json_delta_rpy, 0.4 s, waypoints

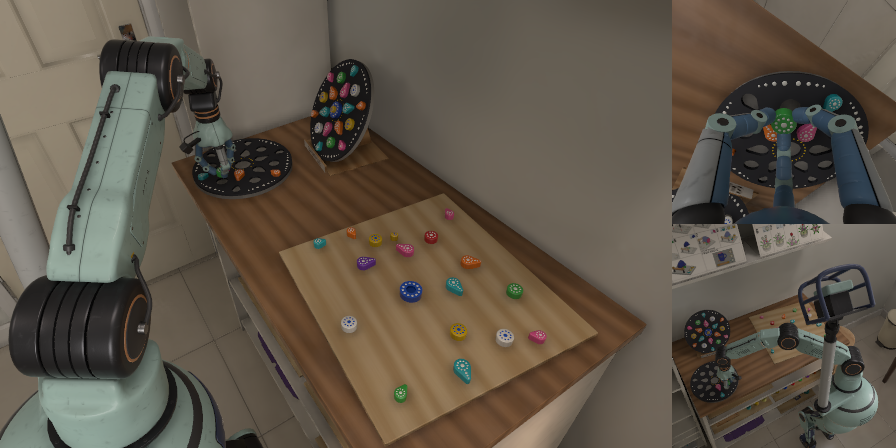R 305 567 55, 0 0 -100, 1 100 0, 23, tips 0 -19 145, 16 10 145, -17 10 145. Base. Camera 67 -451 721, 37 66 -66, 85 -52 -5

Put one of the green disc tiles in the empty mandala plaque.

{"arm": {"position": {"x": -3.6, "y": 8.6, "z": -12.1}, "rotation": {"roll": 0.4, "pitch": 0.0, "yaw": 0.0}, "grip": 0.06, "thumb": {"thumb_x": 0.0, "thumb_y": 27.0, "thumb_z": -16.0}, "index": {"index_x": -34.0, "index_y": -20.0, "index_z": -28.0}, "middle": {"middle_x": 35.0, "middle_y": -20.0, "middle_z": -28.0}}, "base": {"forward": -0.1, "left": 0.1, "turn_left": 0.0}}
